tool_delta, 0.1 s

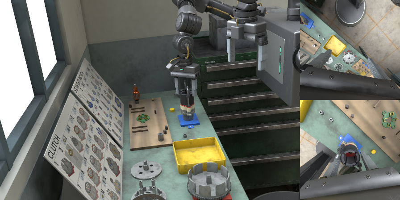R 96 554 1372, 0 100 0, -84 0 54, 63. L 253 330 1013, 0 100 0, 53 0 -85, 110. Base. Camera 1490, -4 39 92, 99 10 0

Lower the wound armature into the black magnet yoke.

R498511475500500502500 L500500500 B500500500
